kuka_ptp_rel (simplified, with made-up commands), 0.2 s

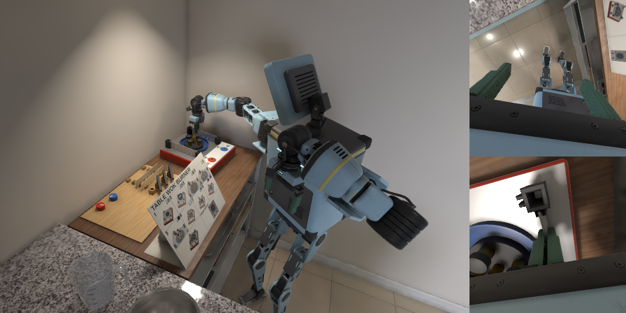R joints 104 109 -103 58 -86 81 10, 106 -829 986, 0 0 -100, -87 -49 0, 3. L joints 133 41 -84 112 125 -105 78, 326 166 1286, 0 0 -100, 0 -100 0, 110. Torso joints 507. Base. Camera 834 578 1825, -51 -67 -54, -83 55 10

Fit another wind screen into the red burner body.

R: PTP_REL {A1 -0.13, A2 0.19, A3 0.41, A4 0.37, A5 -0.20, A6 0.21, A7 0.20}
R: GRIP(0.3)
L: PTP_REL {A1 0.00, A2 0.12, A3 0.01, A4 0.07, A5 0.01, A6 -0.01, A7 -0.04}
